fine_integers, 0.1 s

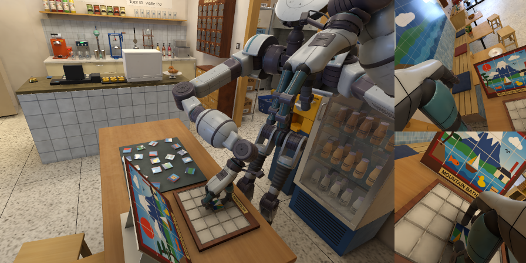R 617 105 20, 0 0 -100, 96 -29 0, 22, tips 25 28 134, 25 87 135, 9 55 79. L 648 304 505, 0 0 -100, -100 0 0, 119, tips 22 14 152, 30 -130 154, 6 -130 154. Base. Camera 1091 474 666, -60 -65 -47, -75 66 5
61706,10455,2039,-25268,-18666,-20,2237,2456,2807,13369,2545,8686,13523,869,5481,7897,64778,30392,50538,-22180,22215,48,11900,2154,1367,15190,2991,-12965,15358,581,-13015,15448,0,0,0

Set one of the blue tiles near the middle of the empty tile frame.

61731,10455,1807,-25270,-18670,-35,729,2500,3957,12995,2693,7541,13122,866,5482,7887,64787,30422,50503,-22180,22218,47,11900,2154,1368,15190,2991,-12965,15358,581,-13014,15448,10,-1,0
